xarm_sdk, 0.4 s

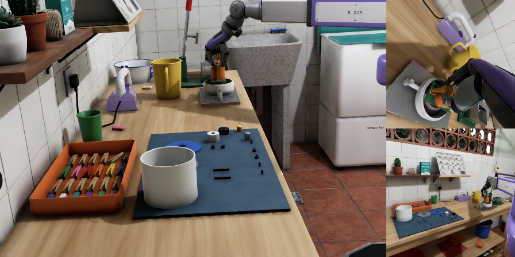R 356 -667 144, -22 -16 -96, 78 -62 -8, 16, tips 15 31 121, 25 64 123, 6 61 122, -8 29 72, -17 30 62. Base. Camera 1371 894 513, -47 -82 -32, -86 51 -6
arm.set_servo_cartesian([355.8, -666.8, 143.6, -175.3, 15.1, 52.9])
arm.set_gripper_position(149)
arm.move_thumb(14.9, 31.4, 121.4)
arm.move_index(24.7, 64.2, 123.0)
arm.move_middle(5.9, 61.3, 122.3)
arm.move_ring(-8.4, 29.4, 71.5)
arm.move_little(-16.6, 30.3, 62.2)
base.move(0.0, 0.0, 0.0)

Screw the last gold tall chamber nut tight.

arm.set_servo_cartesian([356.8, -667.9, 143.9, -175.8, 15.9, 23.5])
arm.set_gripper_position(161)
arm.move_thumb(14.8, 30.0, 121.5)
arm.move_index(24.7, 65.0, 123.0)
arm.move_middle(5.9, 62.4, 122.3)
arm.move_ring(-8.3, 30.1, 72.4)
arm.move_little(-16.5, 31.0, 62.9)
